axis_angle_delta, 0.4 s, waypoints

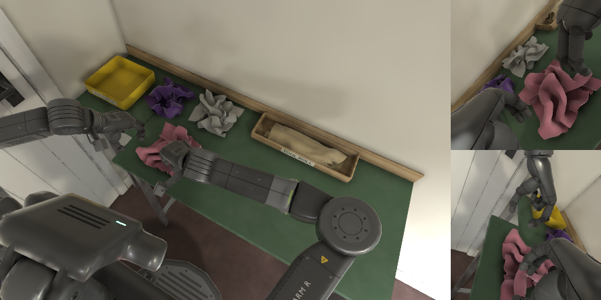R 398 131 83, 3 12 -99, 36 92 13, 36, tips 15 21 124, 24 72 125, 6 72 125, -10 40 66, -21 39 60. L 404 294 89, 0 0 -100, -96 28 0, 46, tips 15 -16 124, 24 -77 125, 7 -78 125, -10 -40 66, -22 -39 60. Base. Camera 146 -154 775, 47 23 -85, 49 -87 4

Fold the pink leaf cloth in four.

right position: 0.4 2.5 -4.0; rotation: 0.29 -0.12 0.95 20.5; gripper: 3.6; thumb: 0.0 0.0 0.0; index: 0.0 0.0 0.0; middle: 0.0 0.0 0.0; ring: 0.0 0.0 0.0; little: 0.0 0.0 0.0
left position: 0.6 -1.2 -3.3; rotation: 0.01 -0.01 1.00 23.8; gripper: 4.6; thumb: 0.0 0.0 0.0; index: 0.0 0.0 0.0; middle: 0.0 0.0 0.0; ring: 0.0 0.0 0.0; little: 0.0 0.0 0.0
base: 0.0 0.0 0.0
